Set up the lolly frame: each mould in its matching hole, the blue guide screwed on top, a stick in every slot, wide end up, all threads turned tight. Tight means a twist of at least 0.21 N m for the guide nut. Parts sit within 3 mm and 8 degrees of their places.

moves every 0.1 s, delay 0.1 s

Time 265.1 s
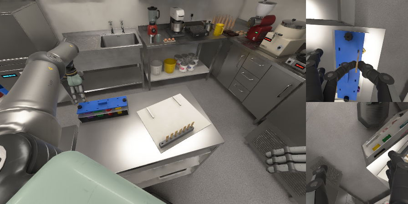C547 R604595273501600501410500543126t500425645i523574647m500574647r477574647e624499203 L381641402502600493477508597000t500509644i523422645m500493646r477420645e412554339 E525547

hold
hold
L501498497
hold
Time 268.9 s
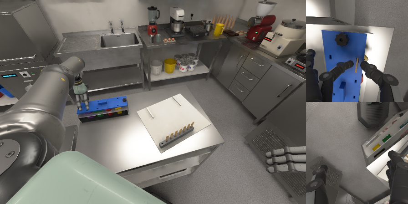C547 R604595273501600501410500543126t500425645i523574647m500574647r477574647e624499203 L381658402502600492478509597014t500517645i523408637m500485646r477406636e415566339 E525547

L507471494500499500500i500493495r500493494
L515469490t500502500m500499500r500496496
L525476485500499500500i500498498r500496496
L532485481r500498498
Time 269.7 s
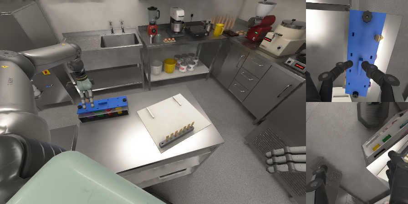C547 R604595273501600501410500543126t500425645i523574647m500574647r477574647e624499204 L401643393502600492474508596017t500519645i523398629m500484646r477397629e395549328 E525547

L557499471500497500500
L557499470500497500500
L556499471500497499500
L556499471500497499500e511496508
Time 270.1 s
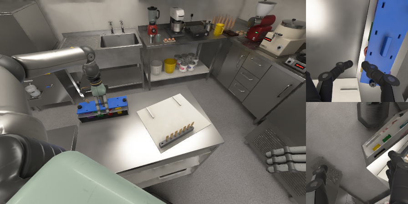C547 R604595273501600501410500543126t500425645i523574647m500574647r477574647e624499203 L425643381502600493469507595017t500519645i523398629m500484646r477397629e390549325 E525547

L557499472499497500500e517494514
L558499472499497500500e519496516
L556500472500497499500e523495516
L557499472500496499500e527491518
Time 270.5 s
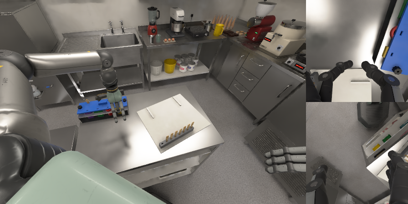C547 R604595273501600501410500543126t500425645i523574647m500574647r477574647e624499204 L453643368502600493464507593017t500519645i523398629m500484646r477397629e398547331 E525547

L556499471500496500500e532493520
L555499471500497500500e536497520
L556499472500497499500e539499519
L556500472500497499500e544500518
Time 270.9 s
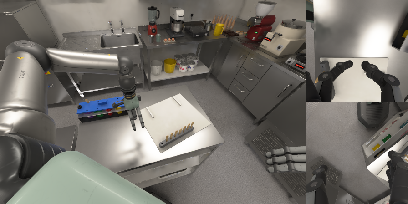C547 R604595273501600501410500543126t500425645i523574647m500574647r477574647e624499203 L479643355503600493459507591017t500519645i523398629m500484646r477397629e414545340 E525547

L555499473500497500500
L556499473500496500500
L556500472500496499500
L552502474500497499500
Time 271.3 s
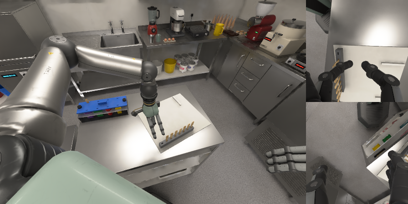C547 R604594273501600501410500543126t500425645i523574647m500574647r477574647e623498203 L500643345503600494455507589017t500519645i523398629m500484646r477397629e430545345 E525547

L546506476500498500500e551504504
L537512481500498500500
L526517487
L513517493500499499500
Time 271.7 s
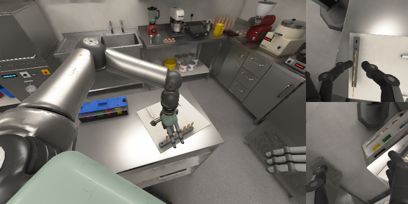C547 R603595273500600501410500543126t500425645i523574647m500574647r477574647e623499204 L522647334503600493451507587017t500519645i523398629m500484646r477397629e453549347 E525547

L503512497
L499507499
hold
hold
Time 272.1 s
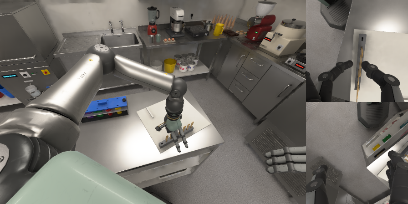C547 R603595273500600501410500543126t500425645i523574647m500574647r477574647e623499203 L525652333503600493450507587017t500519645i523398629m500484646r477397629e455552347 E525547

hold
hold
hold
L498499500
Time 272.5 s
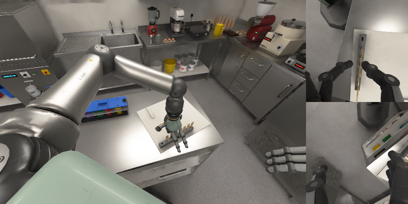C547 R603595273500600501410500543126t500425645i523574647m500574647r477574647e623499203 L525652333503600493451507587017t500519645i523398629m500484646r477397629e455552347 E525547

L497500500
L497500500
hold
hold
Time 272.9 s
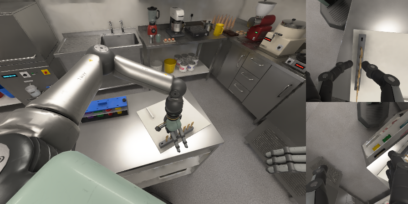C547 R604595273500600501410500543126t500425645i523574647m500574647r477574647e623499203 L524652333504600493451508587017t500519645i523398629m500484646r477397629e455552347 E525547

L494506500
L490514501t500499500m500501500
L491519501m500502500
L494521501t500496499i500501501m500507498r500503503
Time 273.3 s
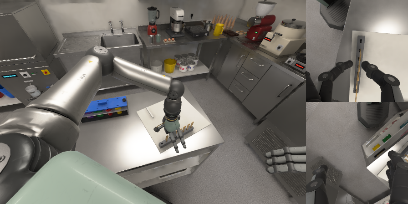C547 R603595273500600501410500543126t500425645i523574647m500574647r477574647e623499203 L522655334503600493451508587017t500519645i523398629m500484646r477397629e453554347 E525547

L497518499t500498500i500499500m500501500r500501500
L499511499t500497499i500500501m500503499r500501501
L499505499t500500501m500498501r500500499
Lt500499500m500501500r500498498
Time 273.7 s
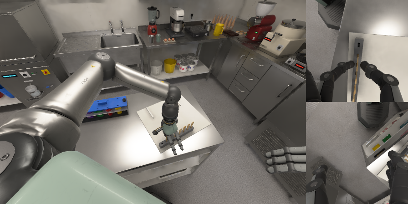C547 R604595273500600501410500543126t500425645i523574647m500574647r477574647e623499203 L521663334503600493450507587011t500516644i523397628m500487646r477400631e453559347 E525547

Lt500496499i500502502m500506498r500499499
Lt500499500i500499499m500500501r500497497
Lt500496500m500502501
Lt500497501m500501502
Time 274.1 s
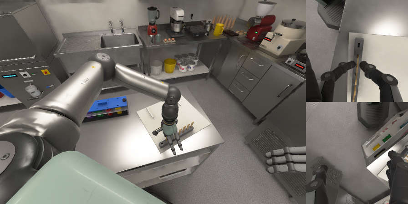C547 R604595273500600501410500543126t500425645i523574647m500574647r477574647e623499203 L521664334504600493451507587008t500514644i523399630m500489646r477401633e453559347 E525547

Lt500496501m500504501
Lt500496500m500505500
Lt500495500m500506500
Lt500495500
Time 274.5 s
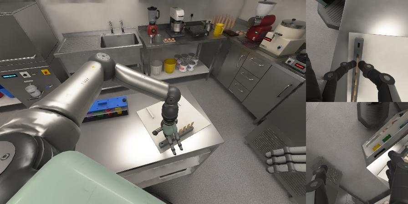C547 R604595273500600501410500543126t500425645i523574647m500574647r477574647e623499203 L521663334503600493451507587001t500511645i523399630m500492647r477401633e453559347 E525547

Lt500497499i500499499m500505498
Lt500495497i500501501m500510494r500499499
Lt500492496i500505504m500514492r500502502
Lt500492496i500508506r500505504
L499498499t500491496i500507506m500514494r500506504
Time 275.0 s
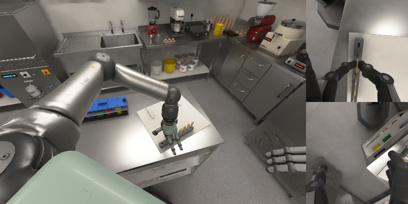C547 R604595273500600501410500543126t500425645i523574647m500574647r477574647e623499203 L521663334503600493451507587000t500510645i523400632m500494647r477403634e453559347 E525547

L499491499i500507505m500513494r500506504
L499483500i500507504r500505503
L499476500i500507504r500507504
L498471500i500507504r500507504e497481501
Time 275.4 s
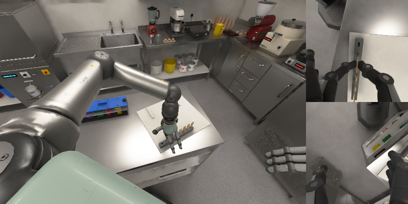C547 R604595273500600501410500543126t500425645i523574647m500574647r477574647e623499203 L521660334504600493451507587000t500509645i523410639m500494647r477410639e452557347 E525547

L493467502i500507504r500507504
L484465505i500507504r500506503
L471470509500502500500e471471498
L458477514500503500500e461472495
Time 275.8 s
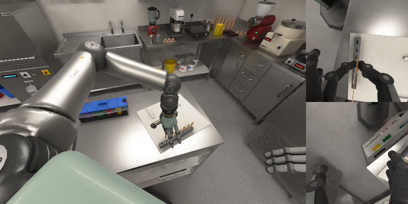C547 R603596273500600501410500543126t500425645i523574647m500574647r477574647e623499204 L518646335504600494451507587000t500509645i523418643m500494647r477417643e447548347 E525547

L448484518500503500500i500502501r500503501e451484492
L442491520499503500500e445495489
L440496521499504500500e447498485
L441500521500504501500
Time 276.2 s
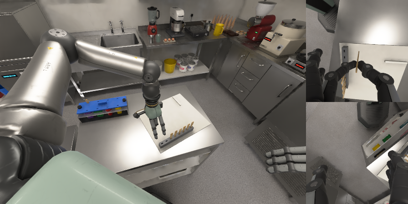C547 R604595273500600501410500543126t500425645i523574647m500574647r477574647e624499203 L494639344504600493455508589000t500509645i523421645m500494647r477422645e420540342 E525547

L442500520500503501500
L442499520500503500500
L441499520500504500500
L441499521500504501500e466504478
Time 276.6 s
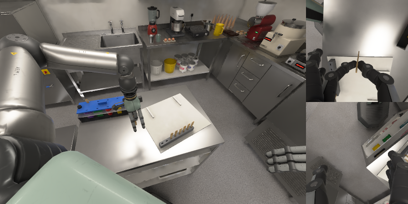C547 R604594273500600501410500543126t500425645i523574647m500574647r477574647e623499203 L472638353504600493460508591000t500509645i523421645m500494647r477422645e404541334 E525547

L441500521500504501500e472503479
L443500521500504500500
L442499520500504500500
L442499521501503501500
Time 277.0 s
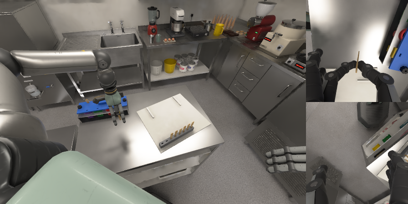C547 R604595273500600501410500543126t500425645i523574647m500574647r477574647e624499203 L446639362503600492465508593000t500509645i523421645m500494647r477422645e390544324 E525547

L442499520501503501500
L442499521500504501500
L442499521500504501500
L443499521500504500500
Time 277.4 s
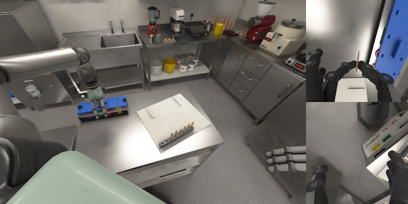C547 R604594273501600501410500543126t500425645i523574647m500574647r477574647e624499204 L420638372503600493470508595000t500509645i523421645m500494647r477422645e383547317 E525547

L446499520501504500500
L451499518501503501500
L460499515501502501500e510496510
L469500511500502501500e510495511
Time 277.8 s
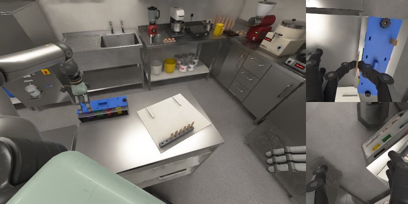C547 R604594273501600501410500543126t500425645i523574647m500574647r477574647e624499203 L393639381503600492476508597000t500509645i523421645m500494647r477422645e384548318 E525547

L480501508501502501500
L489501504
L495500501
hold
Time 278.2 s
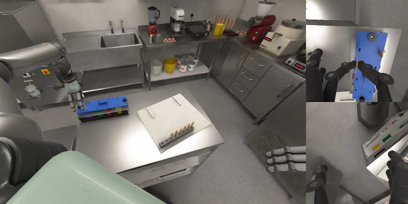C547 R604595273501600501410500543126t500425645i523574647m500574647r477574647e624499203 L385639385502600493478508597000t500509645i523421645m500494647r477422645e385547319 E525547

hold
L501499498
L501500498
L501503498499500500500
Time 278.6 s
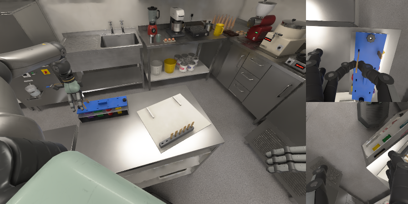C547 R604594273501600501410500543126t500425645i523574647m500574647r477574647e624499203 L385640385502600493478507597000t500509645i523421645m500494647r477422645e385547320 E525547

L501506498
L501506499
L501505499
L501505498
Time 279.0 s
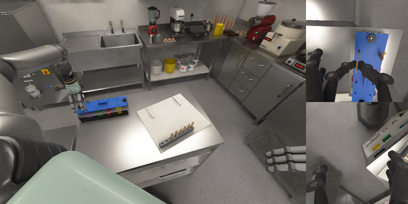C547 R604595273501600501410500543126t500425645i523574647m500574647r477574647e624499203 L385643385502600492478508597000t500509645i523421645m500494647r477422645e387548321 E525547

L501506498
L500511498
L500518498
L500523498
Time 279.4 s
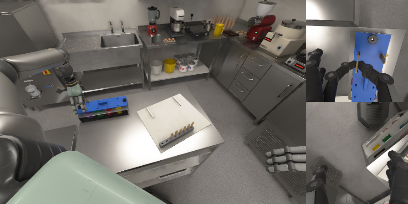C547 R604594273501600501410500543126t500425645i523574647m500574647r477574647e624499203 L385647385502600492478508597000t500509645i523421645m500494647r477422645e387549322 E525547

L500523499500499500500
L501518499
L501511499
L500505498
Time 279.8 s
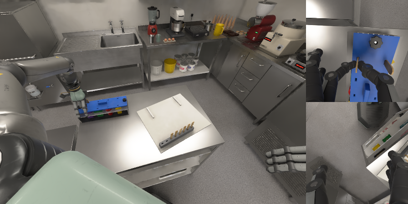C547 R604595273501600501410500543126t500425645i523574647m500574647r477574647e624499203 L385657385502600491477509597000t500509645i523421645m500494647r477422645e389553323 E525547

hold
hold
hold
hold
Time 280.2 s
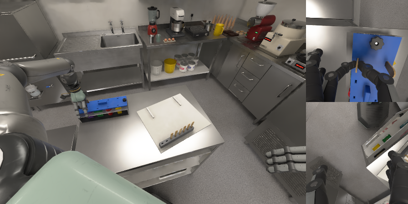C547 R604594273501600501410500543126t500425645i523574647m500574647r477574647e624499203 L385658385502600492477509597000t500509645i523421645m500494647r477422645e389553324 E525547

hold
L502498498
hold
hold
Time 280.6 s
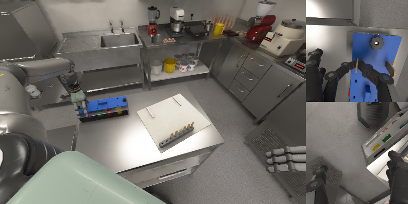C547 R604594273501600501410500543126t500425645i523574647m500574647r477574647e624499203 L385658385502600492477509597000t500509645i523421645m500494647r477422645e389553324 E525547

L501498498
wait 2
Lt500496498m500507497
Lt500501500m500501500
Lm500499500
hold
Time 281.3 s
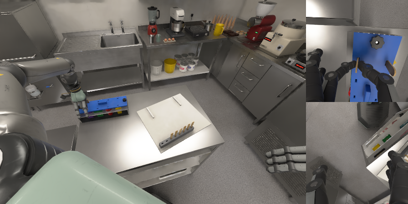C547 R604594273501600501410500543126t500425645i523574647m500574647r477574647e624499203 L386657385502600492477509597000t500510645i523421645m500493647r477422645e389553323 E525547

Lt500501500m500499500
hold
Lt500505500i500498499m500495500r500498499
Lt500507500i500488493m500493500r500488494
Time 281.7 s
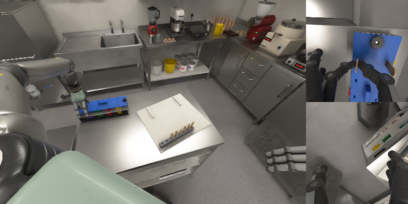C547 R604594273501600501410500543126t500425645i523574647m500574647r477574647e624499203 L386657385502600492477509597002t500511645i523421645m500491647r477422645e389553324 E525547

Lt500506500i500483490r500486492
Lt500503500i500483489r500486492
Li500489492r500487491
Li500494495r500490492
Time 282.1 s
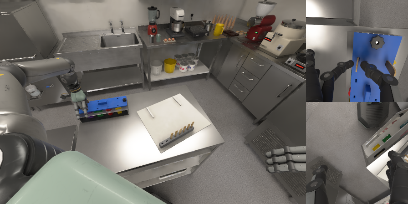C547 R604594273501600501410500543126t500425645i523574647m500574647r477574647e624499203 L386657385502600492477509597014t500517645i523406636m500485647r477409638e389553324 E525547

L500493499r500492494
L501482499
L507475496t500502500i500496496m500498500
L518473492r500499499
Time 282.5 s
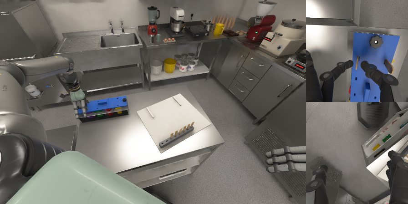C547 R604595273501600501410500543126t500425645i523574647m500574647r477574647e624499203 L386654385502600492477509597015t500517645i523402633m500485647r477398630e388552323 E525547

L533479488500498501500i500496496
L548488483500497501500i500496496
L558494480500497500500i500494494
L561497479500497500500i500496496
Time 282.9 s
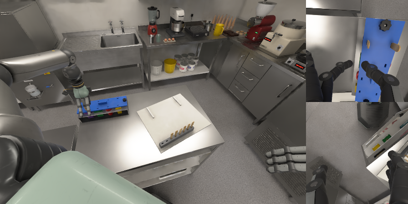C547 R604594273501600501410500543126t500425645i523574647m500574647r477574647e624499204 L399646380501600492475508596018t500519645i523402633m500483647r477398629e384550318 E525547

L563499479500496500500
L562499479500496500500
L562499479500497500500
L562499478499497499500e520496519
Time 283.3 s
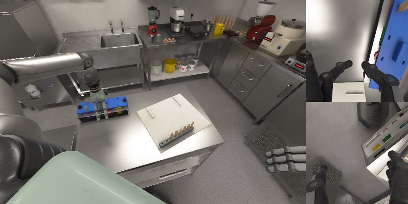C547 R604595273501600501410500543126t500425645i523574647m500574647r477574647e624499204 L426646372501600493469507595018t500519645i523402633m500483647r477397629e386550320 E525547

L561499479500496499500e524494521
L561499480500496499500i500496496e529495523
L561499480500497500500
L561500479500497500500
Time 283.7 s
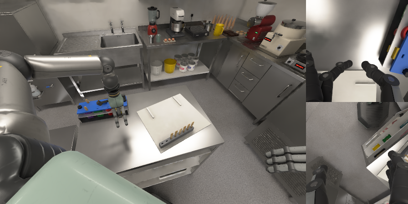C547 R604595273501600501410500543126t500425645i523574647m500574647r477574647e624499204 L454646363502600493464508593018t500519645i523402634m500483647r477397629e396548329 E525547

L561499479500496499500
L560499480500496499500e545498522
L560499480501497500500i500496496
L561499479501497500500e554496519
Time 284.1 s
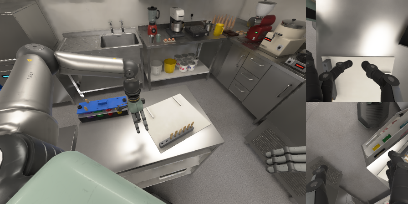C547 R604595273501600501410500543126t500425645i523574647m500574647r477574647e624499203 L481646354502600493459508591018t500519645i523403634m500483647r477397629e413548340 E525547

Re501501502 L561500479500496499500e557493514
L561500480500496499500e559496510
L559500481500497500500e559503506
L555500482500497500500i500496497e556505502
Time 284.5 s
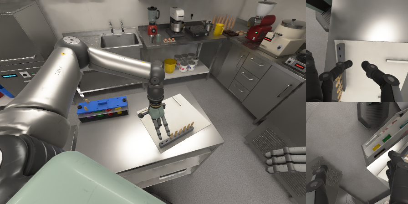C547 R604595273500600501410500543126t500425645i523574647m500574647r477574647e624499203 L508646346503600493454507589018t500519645i523403634m500483647r477397629e438545346 E525547

L548505483500497499500e548508499
L538509487501498499500e538509498
L524512491i500496496e527509498
L511512496500499499500
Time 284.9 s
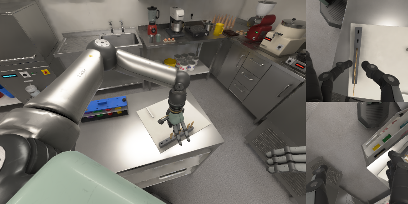C547 R603595273500600501410500543126t500425645i523574647m500574647r477574647e623499203 L531649338503600494451507587019t500519645i523401632m500483647r477397629e461549346 E525547

L501510498i500496497
L498504499
hold
hold
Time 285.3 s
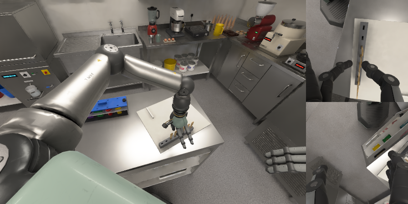C547 R603595273500600501410500543126t500425645i523574647m500574647r477574647e623499203 L533653338503600493450507586019t500519645i523399630m500483647r477397629e463551346 E525547

hold
hold
hold
L497500501
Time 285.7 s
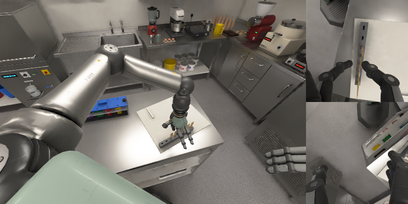C547 R603595273500600501410500543126t500425645i523574647m500574647r477574647e623499203 L533653338503600493450508586019t500519645i523397629m500483647r477397629e462551346 E525547

hold
hold
hold
L493505499
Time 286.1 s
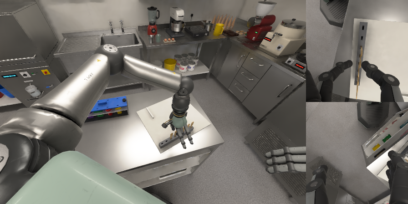C547 R604595273500600501410500543126t500425645i523574647m500574647r477574647e624499203 L532653338503600493450508586019t500519645i523397629m500483647r477397629e462551346 E525547

L488512499t500498500m500503500
L488518499t500497499i500501501m500506498r500501501
L492521499501501499500t500494498i500505504m500510496r500505504
L495518500t500499499i500501500m500502499r500500501
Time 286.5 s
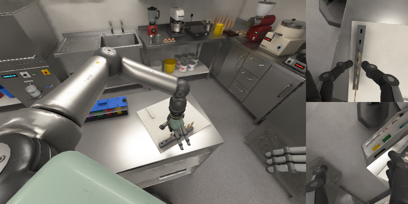C547 R603595273500600501410500543126t500425645i523574647m500574647r477574647e623499203 L529658338503600493450508586015t500518645i523397629m500485647r477397629e460554347 E525547

L498511499500500500500t500499500m500498501r500499499
L499504499t500501501i500497498
L499501499i500499500
Li500499500
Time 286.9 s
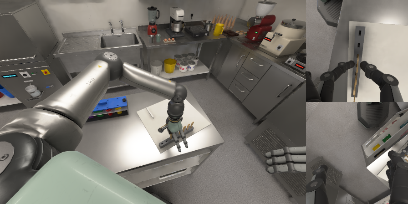C547 R603595273500600501410500543126t500425645i523574647m500574647r477574647e623499203 L528664338504600494450507587012t500516645i523397629m500487646r477398629e460558346 E525547

Lt500499500m500501500
Lt500495500m500505500
hold
Lt500495500m500505500
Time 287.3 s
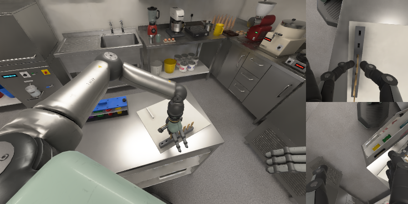C547 R603595273500600501410500543126t500425645i523574647m500574647r477574647e624499203 L528664338504600494450507587008t500514645i523397629m500488647r477398629e460558346 E525547

Lt500495500m500505500
Lt500495500m500505500
Lt500495500
Lt500498499i500501501m500504498
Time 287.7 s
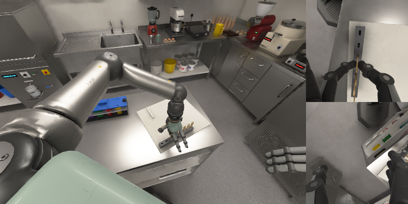C547 R603595273500600501410500543126t500425645i523574647m500574647r477574647e624499203 L528664338504600494450507587000t500510645i523397629m500492648r477398629e460558346 E525547

Lt500496497i500503502m500509495r500504503
Lt500493496i500506505m500514493r500506505
Li500506505r500506505
L499498499t500492496i500506505r500506505
